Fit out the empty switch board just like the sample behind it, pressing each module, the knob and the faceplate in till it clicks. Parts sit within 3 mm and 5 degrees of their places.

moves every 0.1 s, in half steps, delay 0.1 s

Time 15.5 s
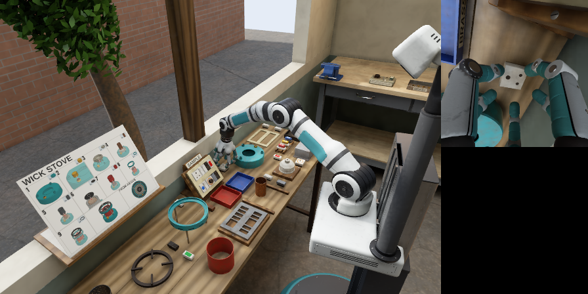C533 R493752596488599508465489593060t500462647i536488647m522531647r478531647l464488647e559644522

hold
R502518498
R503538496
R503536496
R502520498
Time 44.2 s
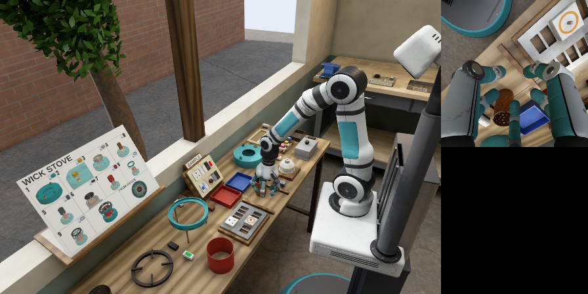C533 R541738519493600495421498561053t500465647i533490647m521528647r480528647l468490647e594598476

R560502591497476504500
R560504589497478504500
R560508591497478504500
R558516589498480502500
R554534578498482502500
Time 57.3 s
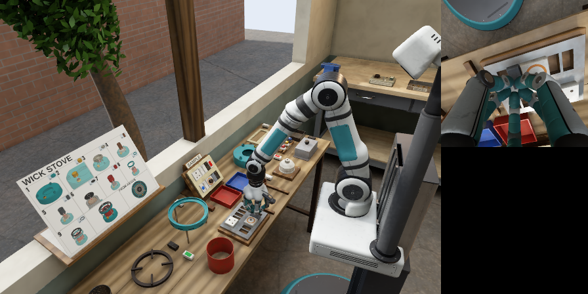C533 R527746496500600500405500530017t500482646i515495645m509513645r491513645l485495645e583601474

R525446569504516499500t500489501i513496501m508511501r492511501l487496501
R530464584504518499500t500492501
R533480593504520499500t500495500l494498500
R533490595506522499500
R533496595507522497500
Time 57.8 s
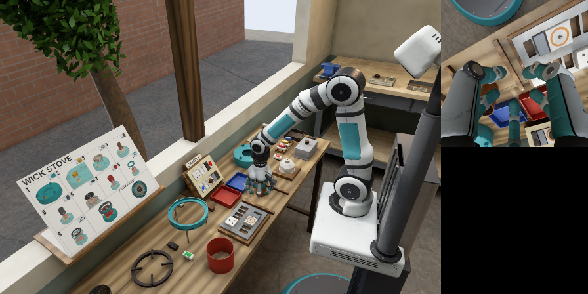C533 R533734515500600503410499544051t500466647i532490647m520527647r480527647l468490647e592598474

R533498595507522497500
R535500595507524497500i501500500
R535502595507524497500
R533502595507522497500
R533506595507522497500
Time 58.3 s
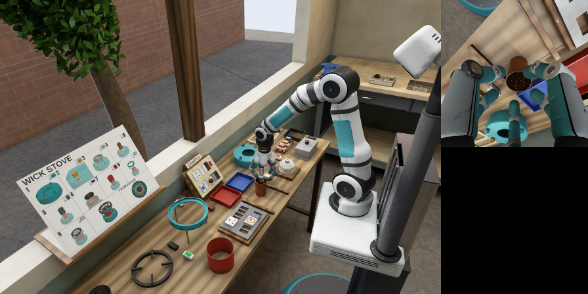C533 R542733542503600507422498563053t500465647i533490647m520528647r480528647l467489646e590601483

R533516593507522497500
R532528589507520497500
R528544576507518497500
R521562558505516497500
R512566537504512499500
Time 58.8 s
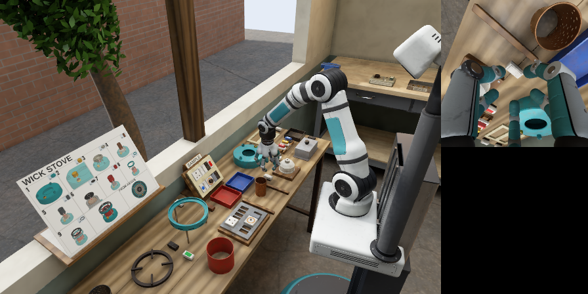C533 R550739567508599511436496577053t500465647i533490647m520528647r480528647l467489646e586607498

R507556517502508498500
R504536503502504500500
R502514498
hold
R500498498
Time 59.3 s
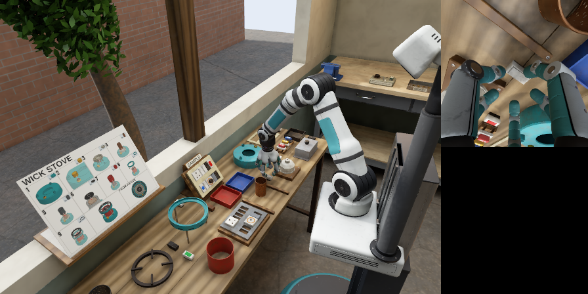C533 R552752572509599512441496581053t500465647i533490647m520528647r480528647l467489646e582614507

hold
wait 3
R501498496
hold
hold
hold
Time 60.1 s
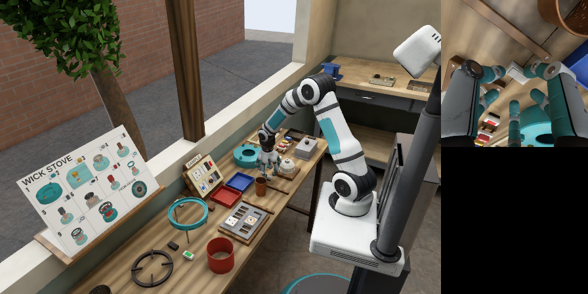C533 R552752572509599512441495581053t500465647i533490647m520528647r480528647l467489646e582613507

R502520498500504498500
R502538498500508498500
R500536498500506500500
R500522498
R502510498
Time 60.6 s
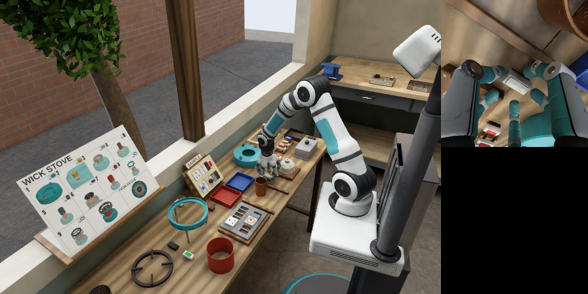C533 R552759571510599512445496583053t500465647i533490647m520528647r480528647l467489646e580617511

hold
hold
Rt500502500i498500500m499498500r501498500l501500500
Rt500505500i495501500m497496500r503496500l504501500
Rt500505500
Rt500504500i496501500l504501500
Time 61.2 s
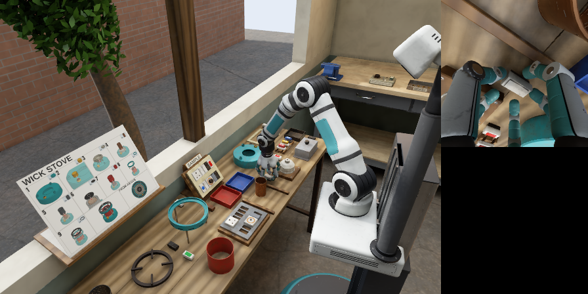C533 R552760571510599512444496583047t500468647i531490647m519526647r481525647l469490646e579617511

Rt500503499i496501498m497496498r503497498l503501499
Rt500506497i493503496m494492496r505493496l507502497
Ri493503497m494491496l507502497
R500494500t500507498i494502498r504494498l506502498
R500488500m496491497r502497499
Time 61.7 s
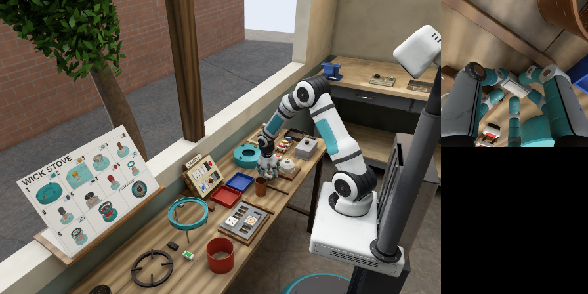C533 R552760571510599512444496583038t500470646i522493644m516525646r487518643l477492644e579617511

R500480498t500507498m497491497
R502476498
R502484498t500505498i501500501m498492497r499501501l498500501
Rt500504498i503499501m499493498r498503502l497499501
Rt500503499i504499502m500495499r497504502l496499502
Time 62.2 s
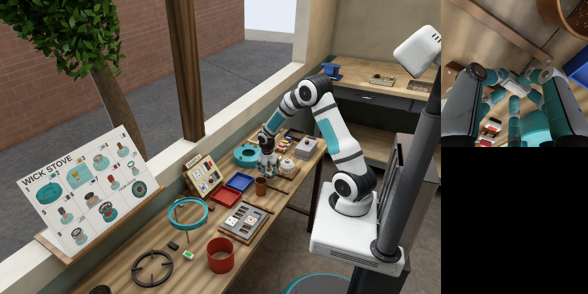C533 R552756571510599512444496583037t500470647i521493644m516524646r488517643l478493644e580615509

Rt500502499i504499502m500496499l496499502
R500492498t500504498i501500500m498494498r500501500l499500500
R500468498
R499442494t500506498i497501499m496493497r501498499l502501499
R493420479t500507498i496501499m495491497r502497499l503501499
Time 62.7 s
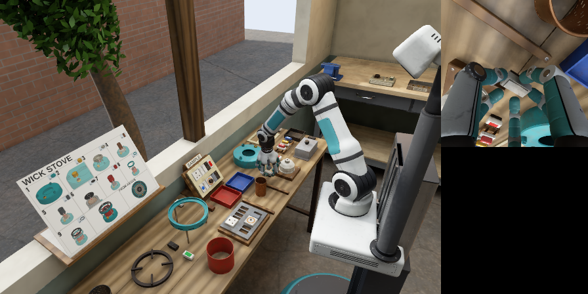C533 R551751571510599512444496583040t500470646i524493644m518524647r486520645l475492645e581614508

R485412457i496501499m495491496r502497499l504501499
R475426433500498500500m495490496r502497499
R466448415t500506498i500499500m497492497r500499500l501500500
R461468404500498498500t500504499i502499501m499493498r499502501l497499501
R462484398500498498500i504499501m499494498r498503501l496498501
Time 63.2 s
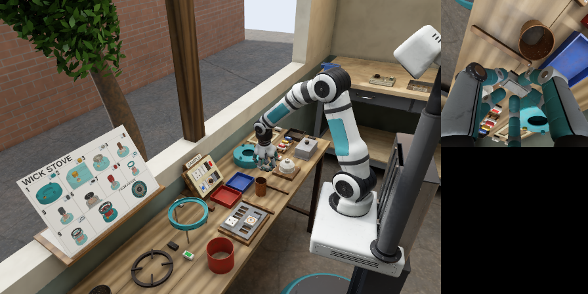C533 R545733555510599513444495582037t500470647i521493644m517524647r488516644l479493644e587604491

R460494398500498500500t500503498m500495498r497504501l496498501
R460498398t500503498i503499501m499497498r498503501l496499501
R460500398500498500500t500503499i502499501m499497499r498503501
R460500398500496500500t500505499i498500500m496494498r501498500l502501500
R458500398t500507498i495502498m494491496r503496498l505502498
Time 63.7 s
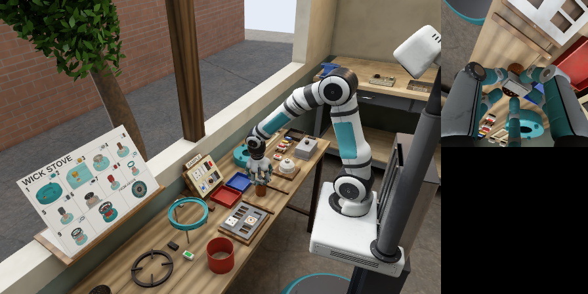C533 R534732526511598515442494581042t500470647i525492645m519524647r485521645l474492645e589600478

R460500398498498502500t500507497i494502498r504495498l506502498
R460502398i497501499m495491497r502497499l503501499
R460504398498498500500t500505499i501500501m497493498r500501501l499500501
R460514400t500504499i503499501m499493498r498503501l497499501
R461526404498498500500t500503499i503499501m499494498r498503501l496499501
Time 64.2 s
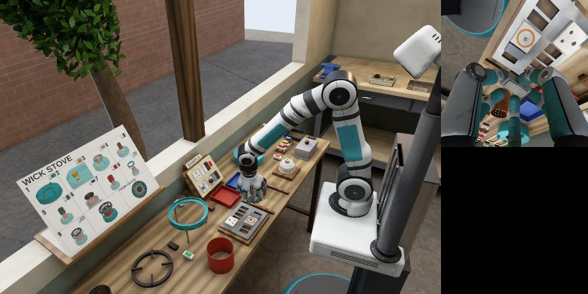C533 R523732498511598515440494580038t500470647i521493644m517525647r488517644l478493644e587599470

R467546417i503499501m499495498r498503501l497499501
R474564437500498502500t500503499i503499501m499496499r498502501l497499501
R486566465
R496554487m499497499r499502501l498499501
R502530498
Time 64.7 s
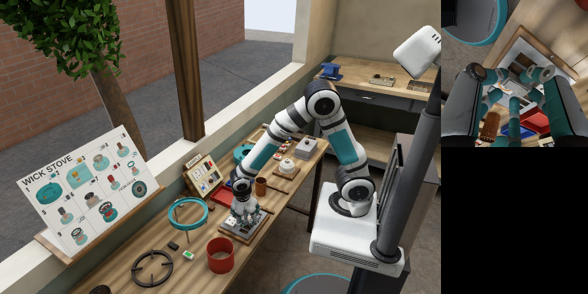C533 R516747481511598516439494579041t500470647i525492646m518524647r485520645l474492645e573604466

Rt500502499
Ri501500500
R502498502
Rr499500500
Rt500504499i499500500m497495498r501499500l501500500
R502498502t500505498i497501499m496494497r502497499l503501499
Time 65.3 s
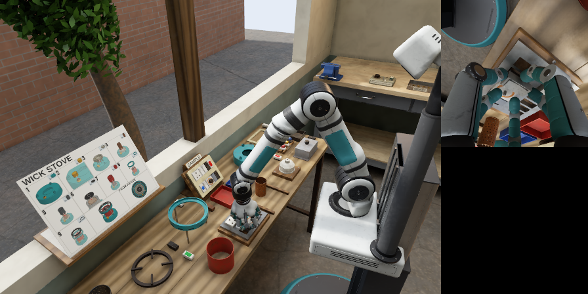C533 R516749481510598515439494579042t500470647i526492646m518525647r485522646l473491646e570606466

Ri496501499m496493497
Ri498500499m497494498
Rt500503499i501500500m498495498r499500500l499500500
Rr499501500
Ri502499501m499496499r499502501
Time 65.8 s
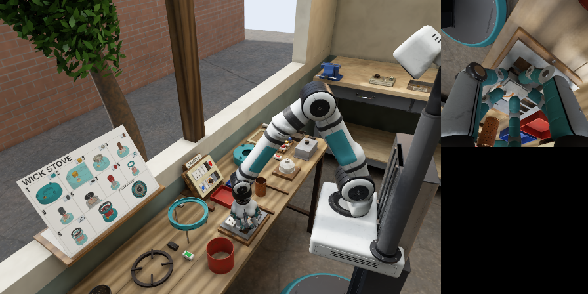C533 R516749481510598515439494579040t500470647i523492645m517525647r486519645l475492645e570606466

R504500503t500502499i502499501r499502501l498499501
R504504503498500498500t500503499i501500500l499500500
R504506503
R504506503498500500500
R504504501t500504499i498500500m497494498r501499499l502500500
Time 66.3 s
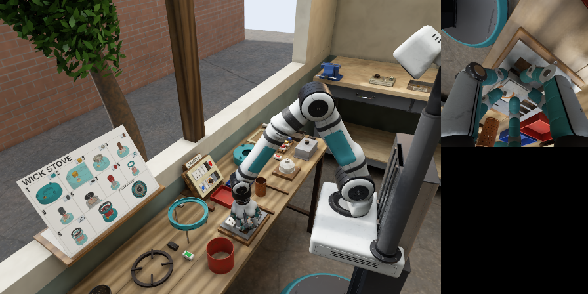C533 R516750481511598514439495579042t500470647i525492645m518525647r485521646l473492646e569606466

R502504500t500505498m496493497r501498498l502500499
R502506500i497501499r501498499
R502506500t500504499i499500500m497494498r500499500
Ri501500500m498495499r500501501l499500501
Ri501500500m498494498r500500501l500500501
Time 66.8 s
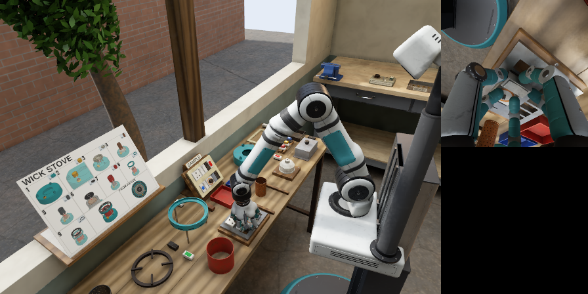C533 R516752481511598514439496579040t500470647i523492645m517524647r486519645l475492645e567607467

R504502503m498495498l499500500
Ri501500500m499495498r500501500l499500500
Rt500503499m499496499r499501500
Rt500502499m499498500
Rt500501500i499500500m499500500r500499500l501500500
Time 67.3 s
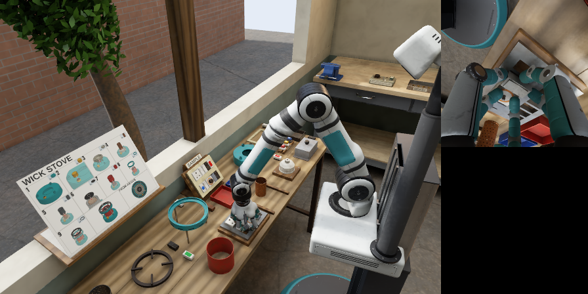C533 R516752481511598514439496579040t500470647i524492645m518524647r486520646l474492645e567607467

Rt500499500i500500499m500501500r500499500l500499500
Ri501500500r500501500l499500500
Rt500499500m501500500l498500500
Rt500498500i502499500m501501500r499502500l498500500
Rt500496500i504499501m503503500r497504501l497499501
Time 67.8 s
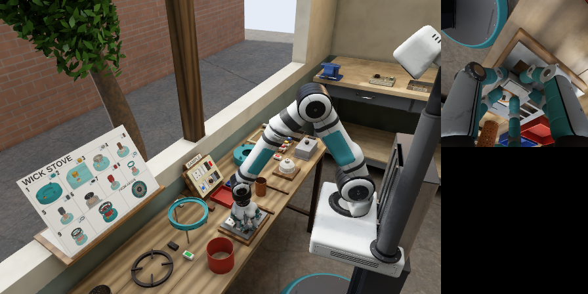C533 R516752481511598514439496579043t500468647i525492645m518526647r485520645l473492645e567607467

Rt500497500i503499500r496505501l498499500
Rm501501500
Rr497504501
R502492500
R502480500r499502500
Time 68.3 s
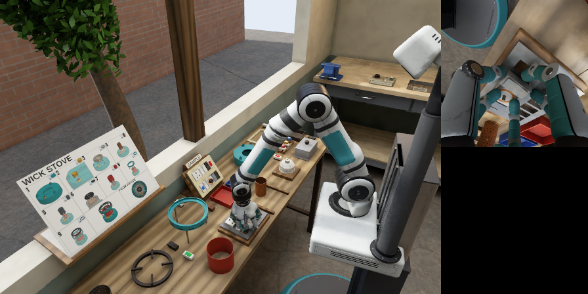C533 R516752481511598514439496579051t500465647i528491645m520528647r482525646l471491645e567607467

R502476500498500502500t500505499i500500501m498497499r501498500l501500501
R502478498493500507500t500509499i497501501m496494499r504495500l504501501
R500484498488500510500t500511500i493502502m494491500r506492501l507502501
R500492498486500510500t500511500i490503501m493491500r507491500l510503500
R500496500488500510500t500511500i489503500m493491500r507490500l511504500
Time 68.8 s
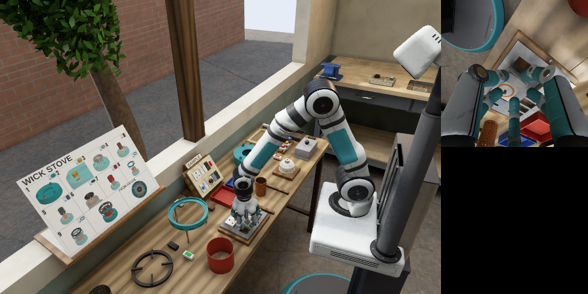C533 R516747480506600508439498579035t500475647i525492647m516521647r485521647l475492647e573604467

R500498498488500510500t500506500i494502500m497496500r503495500l505502500
R500498498491500507500t500505500i494502500m497496500r503496500l505502500
R502498502495500503500t500502499i497501499m498498499r502497499l503501499
Rt500505497i492502496m495493496r505493496l508502496
R502500500t500501500i499500500m499498500r501499500l502501500
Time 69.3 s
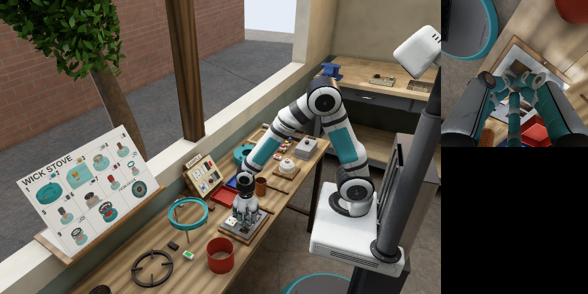C533 R515747480500600500439500579016t500485646i515495647m510514646r491512647l485495646e575603469

Rt500501500i497501499m499498499r502498499l502501499
Rt500503498i495502497m497496497r503496497l504502497
R502502500t500499501i501500501m500500501r499502501l499500501
R502510500
R502514500r498503502
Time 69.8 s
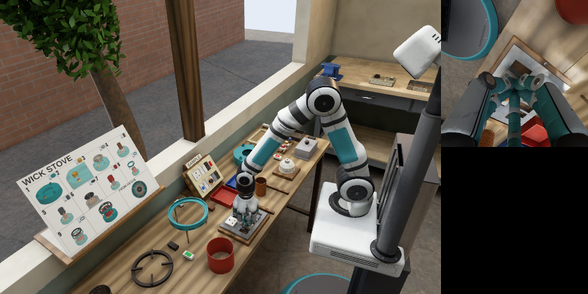C533 R515748480500600500439500579009t500487645i511496645m508511644r493509645l488496644e575603469

R504512503
R504518501
R504524501r498502501
R504528501m501501501l498499501
R504532501
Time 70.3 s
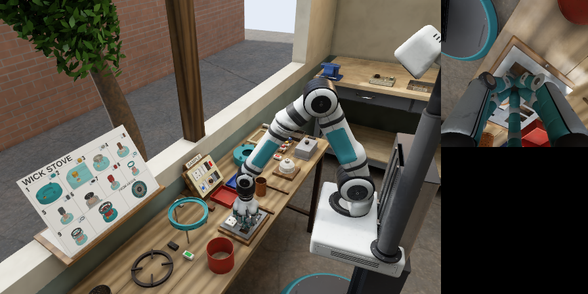C533 R515751480500600500439500579012t500486646i513496647m508511646r492511646l487496646e572605469

R502532500r498502502
Rt500498501l498499502
Rm502502502r498503502
Rt500498502l498498502
Rt500498502r497503503
R502518500t500494502i504499500m504505502r495506503l494497503
R502494502t500493502m504506502r495507503l493497503
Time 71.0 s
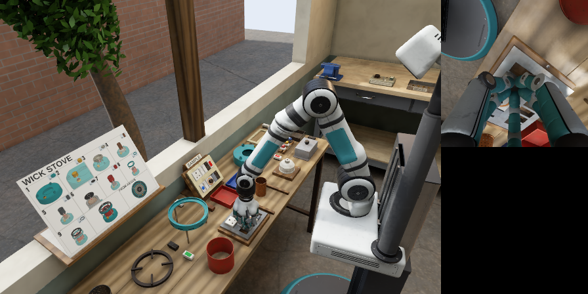C533 R515751480500600500439500579012t500486646i513496647m508511646r492511646l487496646e571605470

R502478502t500491503i504499500m506507503r494508503l492496503
R502474502t500493501i506498500m505506501r494508501l492497501
R504478501t500494499i508497500m504505499r496505499l493498499
R502478500500498500500t500493498i510496500m504506498r496506498l492498498
R500474502500496500500t500491499i511496500m505508499r495507499l491498499
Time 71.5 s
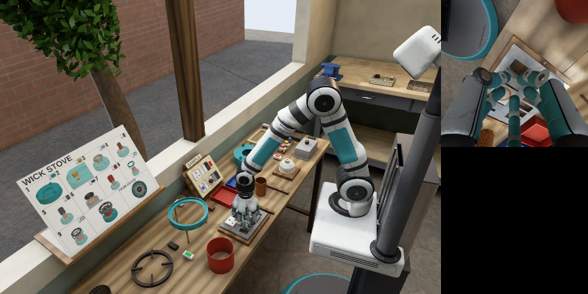C533 R515747480500600500439500579032t500476648i520494646m514519647r485520648l477492648e575603469

R496470501500496500500t500490500i511496500m506509500r494508500l490497500
R491468503500496502500t500489500i512496500m507510500r494509500l489497500
R489466504500496500500t500489500i512496500m507510500r493509500l489496500
R485468506500494500500t500489500i512496500m507510500r493510500l489496500
R479470505500494500500t500489500i511497500m507510500r493510500l489496500
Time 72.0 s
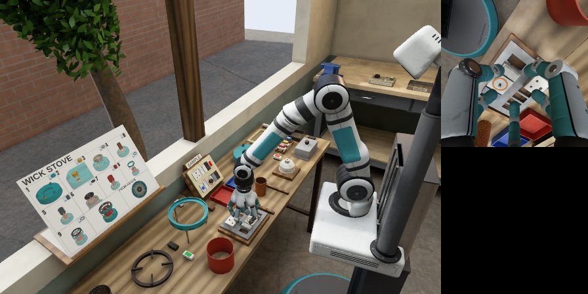C533 R513739480500600500436500577061t500461647i537488646m522531646r477531647l463488647e580601468

R475474504500494500500t500489500i511497500m507510500r493510500l489496500
R473478506500494500500t500489500i511497500m507509500r493510500l488497500
R471482505500494500500t500489500i511496500m507509500r493510500l488497500
R468484507500494500500t500489500i511496500m507509500r493510500l488496500
R466486507500494502500t500489500i511496500m507510500r493509500l489496500
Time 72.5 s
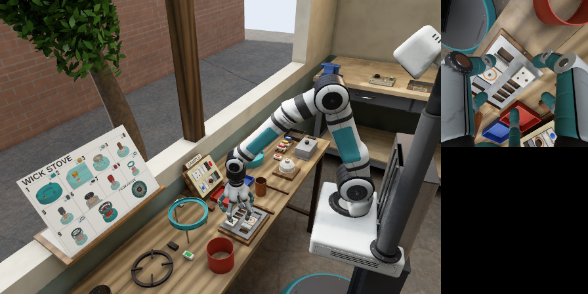C533 R506733481500600500432500573093t500445647i552483647m532544646r468544647l448483647e579601468

R466490507498492500500t500489500i512496500m507510500r493509500l489496500
R466492507500492500500t500491500i509497500m506508500r495507500l491497500
R466494507500494500500
R466494507500494502500
R466494507500492502500
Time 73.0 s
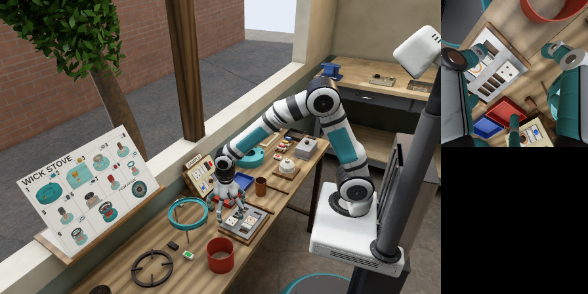C533 R495730483501600500427501568127t500428647i568478647m542558647r458558647l432478647e573604469

R466496507500492500500
R464498506500492500500
R464498506500492502500
R466498507500494502500
R466498507500494500500
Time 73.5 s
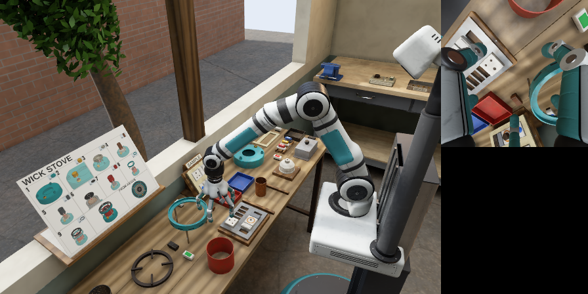C533 R485730484500600500422501562128t500428647i568478647m543559647r458558647l431478647e566608470

R466500507500492500500
R464500506500492500500
R464498506500494502500
R466498507500494502500
R466498507500494500500
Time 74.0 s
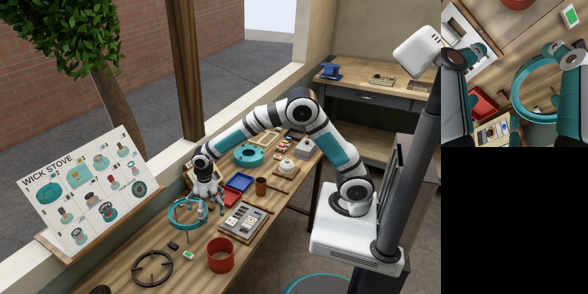C533 R475730485501600500418501557128t500428647i568478647m543559647r458558647l431478647e559612471

R466498507500494500500
R466498507500494500500
R466498507500494502500
R466498507500494502500
R470498507
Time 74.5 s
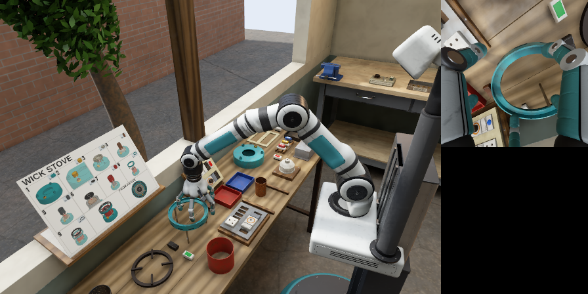C533 R464730487501600500415501552128t500428647i568478647m543559647r458558647l431478647e552618472

R473498506500496500500
R477498504500496500500
R479498505
R483498503500498502500
R487498504
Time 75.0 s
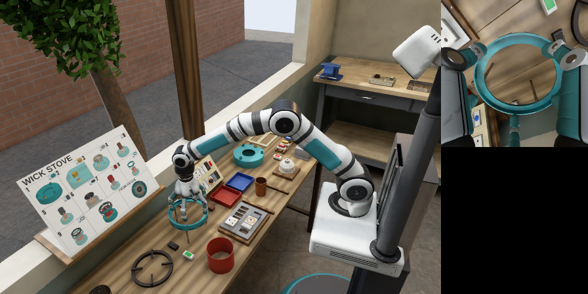C533 R456730488501600500413501549128t500428647i568478647m543559647r458558647l431478647e547623473

R491500503500498500500
R498504502
R500504502
hold
hold
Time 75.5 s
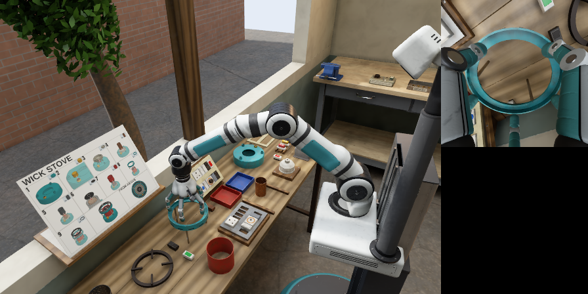C533 R454731488501600499412501548128t500428647i568478647m543559647r458558647l431478647e545625473

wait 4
R504496501
hold
hold
R502498500
R502500500
R502514500
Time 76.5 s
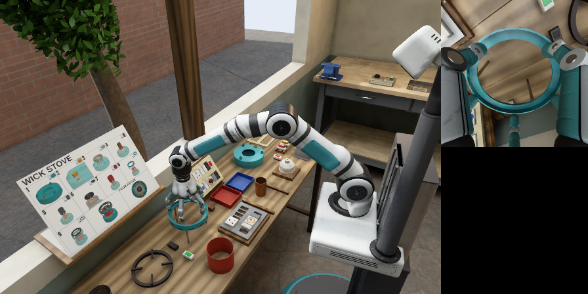C533 R454731488501600499412501548128t500428647i568478647m543559647r458558647l431478647e545625473

R502526500502500502500
R502528500
R504520501
R512510498
R521502495
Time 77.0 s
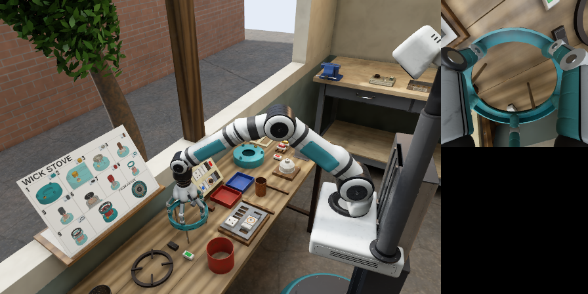C533 R454737488500600500412500548128t500428647i568478647m543559647r458558647l431478647e544627473

R530502493
R534502492
R536502492l500499500
R534502492r499500499l500499499
R532502493t500498499
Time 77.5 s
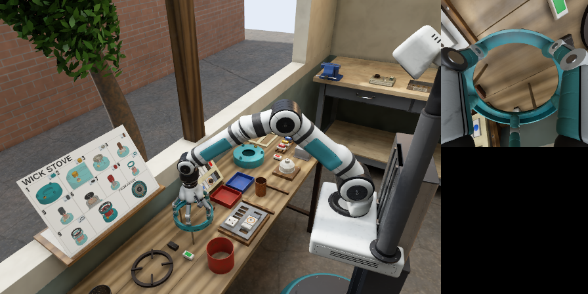C533 R460737487499600501412499548128t500429647i569478647m543559647r458559647l431478647e548622472

R525500494t500497499i501500500
R515498496
R504494499t500501500i498500500m499499500r502498500l503501500
R500486502m498498501r503497501l504501501
R502478502t500506501i492503501m495493501r506492501l509503501
